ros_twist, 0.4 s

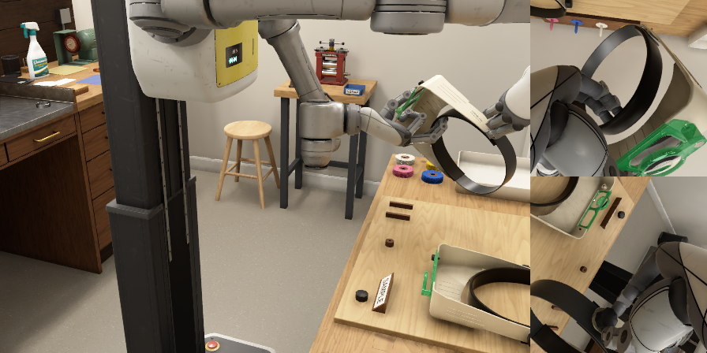R 637 17 1154, -44 66 -61, -47 -75 -46, 6, tips 16 34 134, 17 64 134, 7 48 68, -11 47 60. L 506 110 1150, 65 60 45, -73 34 60, 66, tips 12 -10 134, 26 -91 135, 7 -93 136, -11 -47 60. Base. Camera 571 -1009 1466, -33 85 -40, 93 36 0

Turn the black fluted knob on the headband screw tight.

right_twist: {linear: {x: -0.002, y: 0.000, z: 0.001}, angular: {x: -0.01, y: 0.01, z: 0.00}}
right_gripper: {position: 0.000}
right_thumb: {thumb_x: 0.003, thumb_y: 0.000, thumb_z: 0.000}
right_index: {index_x: 0.000, index_y: 0.002, index_z: 0.003}
right_middle: {middle_x: 0.000, middle_y: 0.000, middle_z: 0.000}
right_ring: {ring_x: 0.000, ring_y: 0.000, ring_z: 0.000}
left_twist: {linear: {x: -0.001, y: -0.001, z: 0.001}, angular: {x: 0.00, y: 0.00, z: 0.00}}
left_gripper: {position: 0.052}
left_thumb: {thumb_x: 0.000, thumb_y: 0.002, thumb_z: 0.000}
left_index: {index_x: 0.000, index_y: 0.000, index_z: 0.000}
left_middle: {middle_x: 0.000, middle_y: 0.004, middle_z: 0.000}
left_ring: {ring_x: 0.000, ring_y: 0.000, ring_z: 0.000}
cmd_vel: {linear: {x: 0.000, y: 0.000}, angular: {z: 0.000}}
